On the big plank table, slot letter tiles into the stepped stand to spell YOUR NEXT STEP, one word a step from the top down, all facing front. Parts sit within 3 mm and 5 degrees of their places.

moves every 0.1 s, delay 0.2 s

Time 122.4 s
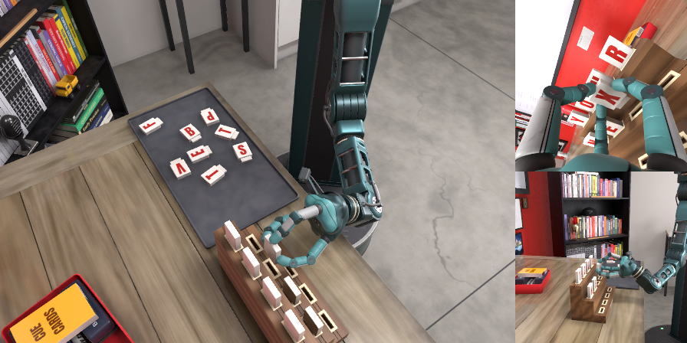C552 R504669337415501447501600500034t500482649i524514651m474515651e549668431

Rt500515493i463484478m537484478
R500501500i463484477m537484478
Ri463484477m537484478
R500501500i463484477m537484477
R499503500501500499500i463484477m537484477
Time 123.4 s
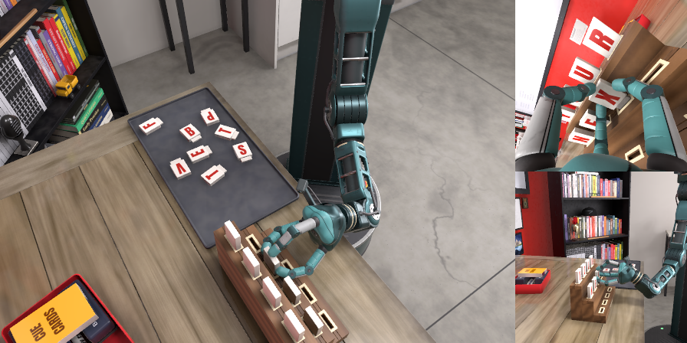C552 R503676337415504447503600502034t500482650i524514651m474515651e549668430

R499505500t500514493i463485477m537484478
R500503500i463485477m537485478
Ri463485477m537484478
R500501500i463485477m537485478
Ri463485477m537485478
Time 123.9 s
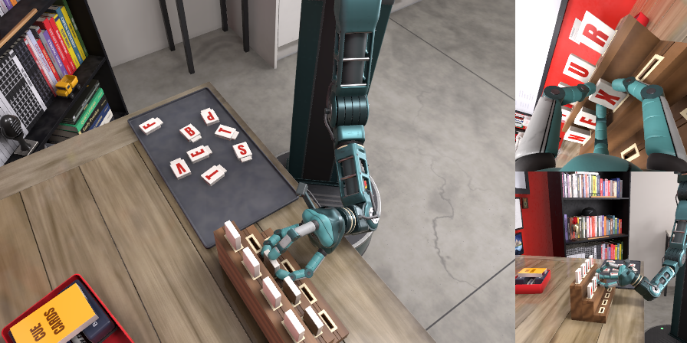C552 R503678337416504447503600502034t500482650i524514651m474515651e550667428

Ri463485477m537485478
Rt500511495i471487485m528487486
Rt500504498i489496496m511496496
Rt500499500i500500501m500500501
Rt500499500i501500500m499500500
Rt500498500i501501500m499501500
Ri501501499m499501499
Rt500492501i504503500m496503500
Rt500486501i506503500m494503500
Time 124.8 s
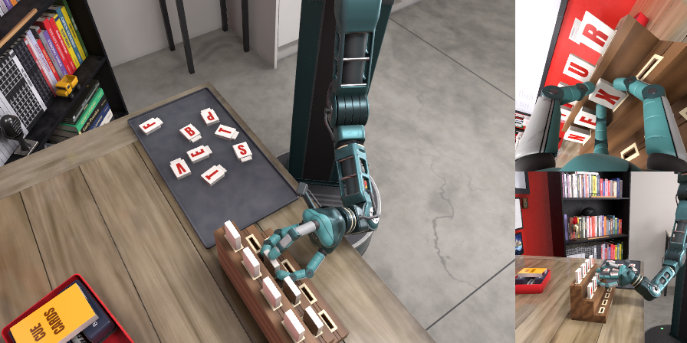C552 R504678337416504447503600502039t500479650i527515652m472516652e550667429

Rt500487501
Rt500493501i502501500m498501500
Rt500496501i501501501m499501501
R500499500m500500501
R501498501m501499500
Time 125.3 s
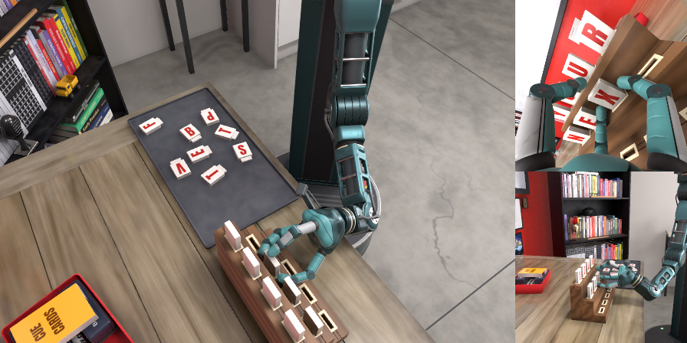C552 R503678337415504447503600502056t500466652i532518652m467519652e550667428

R505497503t500499500
R510496507t500499500
R516494510
R518493515500500499500
R509495526501504493500
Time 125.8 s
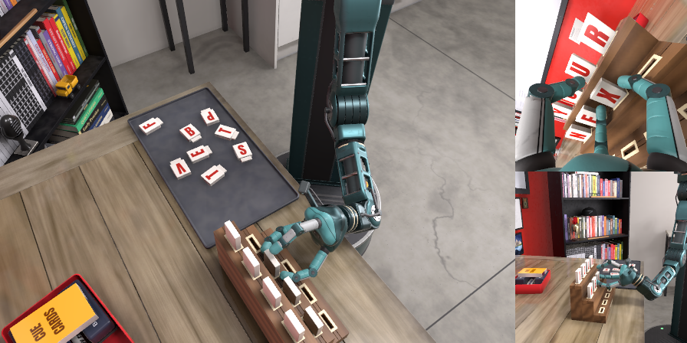C552 R505677338416504447504600502058t500463652i533519653m468519652e550668430

R495499539501508485500t500497500i502501499m498501500
R481503551502512477500
R472506558503514472500t500498500
R467508560504515471500
R466509560505516471500
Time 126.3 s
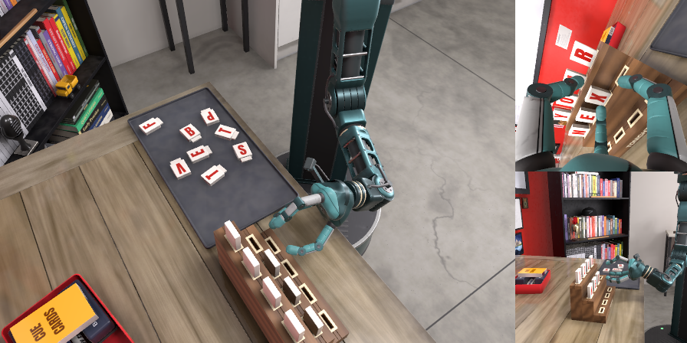C552 R507677354413521455523597503061t500461652i533519652m467519652e550672445

R467511560505516472500
R468511560505516473500
R469512562504516474500
R470511563503515474500
R473511565502514473500
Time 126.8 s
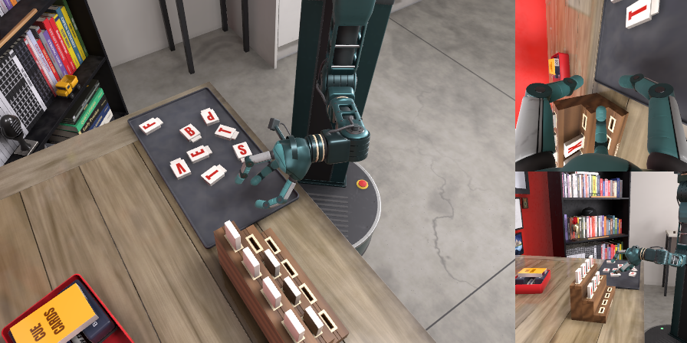C552 R491683385427566480567574497063t500460652i534520652m466520652e548673461

R475509565502514473500
R476508565502513473500
R475507564501512474500
R474508564501512476500
R473509562502511478500
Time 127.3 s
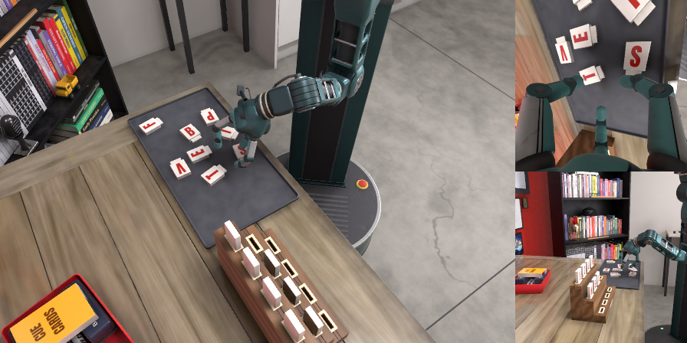C552 R479689419463593495592535480063t500460652i534520652m466520652e553672464

R477511553502510482500
R483514541502508487500
R491518523502505493500
R497521509
R500515501
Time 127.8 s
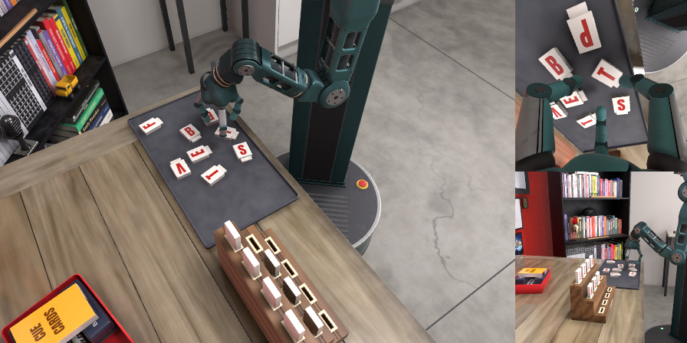C552 R469696448499600500593501464063t500460652i534520652m466520652e541672456

R500507500500500500500
hold
hold
hold
hold
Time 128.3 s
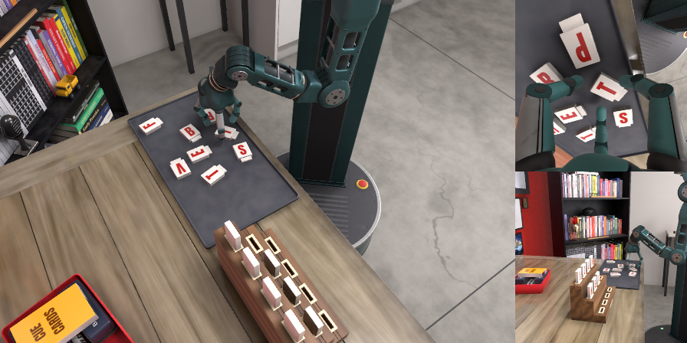C552 R469701449500600500593500464063t500460652i534520652m466520652e542672456

R501502500t500501500i499500500m501500500
R501505500500501501500t500507498i492495498m508495498
R501509500t500502500i499499500m501499500
R501512500t500506499i493496499m507496499
R500511500t500498501i502501501m497501501
